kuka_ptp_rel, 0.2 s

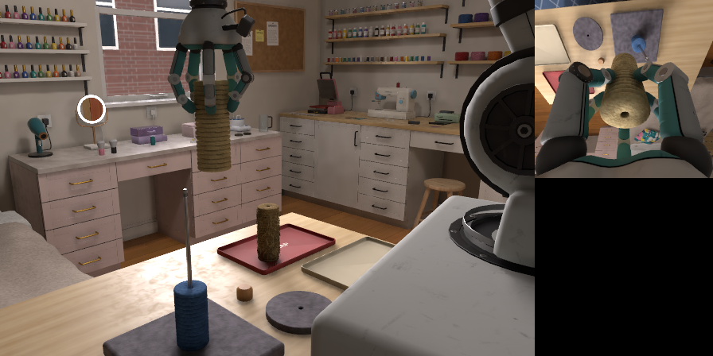R joints 14 14 96 1 70 -37, 547 -101 456, 0 -1 -100, 93 38 0, 52, tips 0 -33 146, 33 -10 146, 20 28 147, -20 28 146, -31 -10 146. Torso joints 803. Camera 22 453 519, 58 -78 -25, -80 -60 -1

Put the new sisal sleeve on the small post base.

PTP_REL {A1 -3.98, A2 -0.10, A3 0.27, A4 0.07, A5 -0.15, A6 -0.20}
GRIP(36.7)
